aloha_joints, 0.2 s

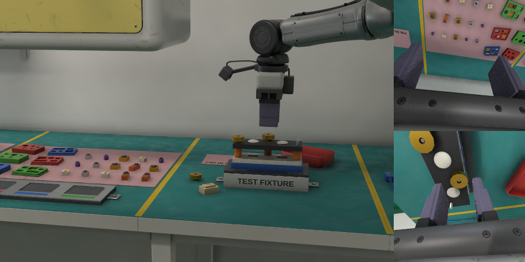R joints 68 50 -88 107 72 -79 150, 477 -245 139, 0 1 -100, 100 -2 0, 37. L joints 82 34 -82 116 85 -96 80, 448 106 295, 0 0 -100, 0 100 0, 94. Torso joints 401. Base. Camera -658 -294 369, 96 18 -22, 18 -98 0
[1.422, 0.602, -1.425, 2.019, 1.487, -1.679, 1.404, 1.00, 1.184, 0.875, -1.543, 1.869, 1.255, -1.382, 2.610, 0.39, 0.401, 0.000, 0.000, 0.000]

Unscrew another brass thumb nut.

[1.422, 0.601, -1.425, 2.019, 1.487, -1.679, 1.404, 1.00, 1.150, 0.860, -1.552, 1.840, 1.224, -1.351, 2.601, 0.39, 0.401, 0.000, 0.000, 0.000]
